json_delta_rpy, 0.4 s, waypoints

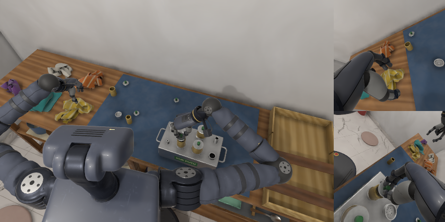R 347 -231 226, 0 0 -100, 4 100 0, 5, tips 15 36 124, 24 56 125, 6 56 125, -10 43 56, -22 42 50. L 552 278 270, 0 1 -100, -100 1 0, 59, tips 15 -9 124, 24 -84 125, 6 -84 125, -10 -40 66, -21 -39 59. Base. Camera -105 -173 1029, 59 1 -81, 0 -100 -1

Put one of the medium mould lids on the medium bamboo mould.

{"right": {"position": {"x": -3.3, "y": -2.6, "z": -6.8}, "grip": 0.00, "thumb": {"thumb_x": 1.2, "thumb_y": 9.9, "thumb_z": -3.1}, "index": {"index_x": -1.5, "index_y": -6.8, "index_z": -2.6}, "middle": {"middle_x": -0.1, "middle_y": -3.8, "middle_z": -1.8}, "ring": {"ring_x": -0.1, "ring_y": 0.3, "ring_z": -0.2}, "little": {"little_x": 0.4, "little_y": 0.0, "little_z": 0.0}}, "left": {"position": {"x": 0.0, "y": -0.1, "z": 0.0}, "thumb": {"thumb_x": 0.1, "thumb_y": 0.3, "thumb_z": 0.0}, "index": {"index_x": 0.0, "index_y": -0.2, "index_z": 0.0}, "middle": {"middle_x": 0.0, "middle_y": -0.4, "middle_z": 0.0}, "ring": {"ring_x": 0.0, "ring_y": 0.0, "ring_z": 0.2}, "little": {"little_x": 0.4, "little_y": 0.2, "little_z": 0.0}}}
